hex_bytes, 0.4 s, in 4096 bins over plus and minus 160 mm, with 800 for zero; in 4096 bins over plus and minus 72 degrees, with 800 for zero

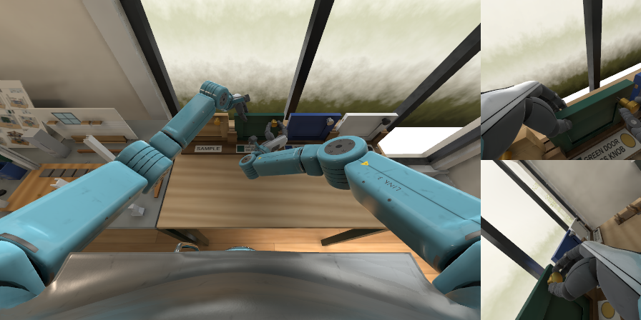R 142 467 487, 0 1 100, 100 3 0, 18, tips 15 27 125, 25 60 126, 6 62 125. L 19 460 534, 42 91 0, 0 0 -100, 13, tips 15 -33 124, 24 -61 126, 5 -61 125. Base. Head 0 56. Camera 632, 0 83 56, 100 0 0

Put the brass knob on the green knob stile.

7F580283F800800800F71800800800800800800800800800800800800800800800FFF7F28067FD7F68047F0800800800800800800800800
